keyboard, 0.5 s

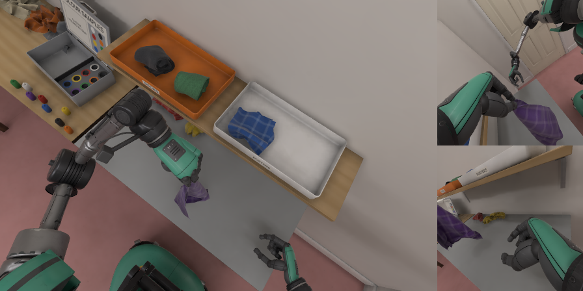R 225 791 7, -74 54 41, 44 -8 90, 16, tips 15 25 124, 15 68 125, 6 43 74, -10 40 66, -21 39 60. L -16 575 149, 19 97 -16, -76 25 60, 0, tips 15 -38 125, 17 -52 126, 6 -45 63, -10 -43 56, -22 -42 51. Base. Camera 978, 10 91 40, 99 -11 0

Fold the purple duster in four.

R> x1
